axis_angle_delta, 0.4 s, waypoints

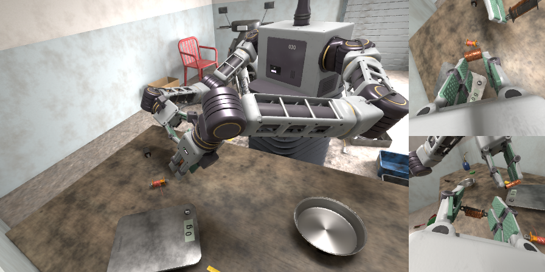R 683 155 1053, -15 96 -25, 86 1 -51, 61. L 759 265 1043, 24 -53 -81, -97 -20 -15, 32. Camera 889 673 1415, -37 -74 -56, -85 51 -11

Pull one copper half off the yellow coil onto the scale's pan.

right position: 0.1 0.0 0.0; rotation: -0.15 0.96 -0.25 37.6; gripper: 5.5
left position: 5.2 2.0 -0.9; rotation: 0.93 -0.29 0.23 13.5; gripper: 2.3
